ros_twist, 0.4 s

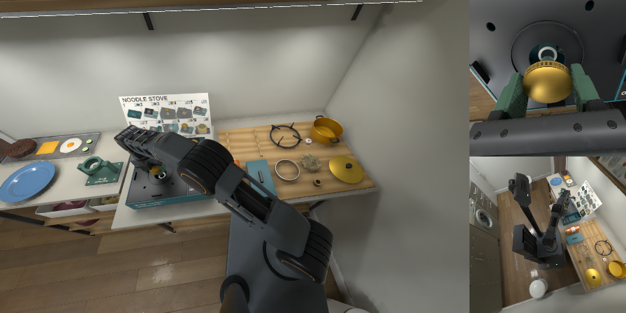R 330 536 132, 0 -1 -100, 22 -98 1, 57. Base. Camera 12 172 714, 57 4 -82, 7 -100 0

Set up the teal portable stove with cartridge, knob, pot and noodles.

twist: {linear: {x: 0.001, y: 0.002, z: -0.020}, angular: {x: 0.00, y: 0.00, z: 0.00}}
gripper: {position: 0.047}
cmd_vel: {linear: {x: 0.000, y: 0.000}, angular: {z: 0.000}}
